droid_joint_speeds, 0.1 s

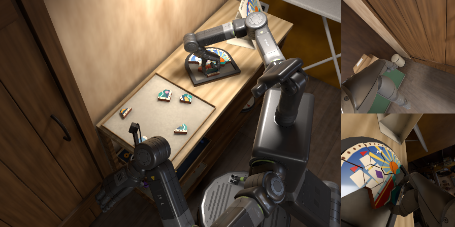R joints 110 63 -120 89 101 -113 156, 366 -445 37, -22 25 -94, -76 -65 0, 37, tips 15 11 124, 15 84 126, 6 44 69, -10 41 62, -21 39 56. L joints 129 64 -80 102 74 -115 66, 448 396 364, 0 0 -100, -76 -65 0, 96, tips 15 12 123, 21 -106 124, 4 -106 125, -13 -107 122, -28 -104 102. Torso joints 217. Base. Camera 189 665 1240, 20 -54 -82, -95 -33 -1

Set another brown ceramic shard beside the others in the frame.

[0.06, 0.02, 0.03, 0.02, 0.01, -0.08, 0.01, 0.60, 0.000, 0.000, 0.000, 0.000, 0.000, 0.000, 0.000, 0.000, 0.000, 0.000, 0.000, 0.000, 0.000, 0.000, 0.000, 0.00, 0.00, 0.00, 0.00, 0.00, 0.00, 0.00, 0.00, 0.000, 0.000, 0.000, 0.000, 0.000, 0.000, 0.000, 0.000, 0.000, 0.000, 0.000, 0.000, 0.000, 0.000, 0.000, 0.000, 0.000, 0.000, 0.00]
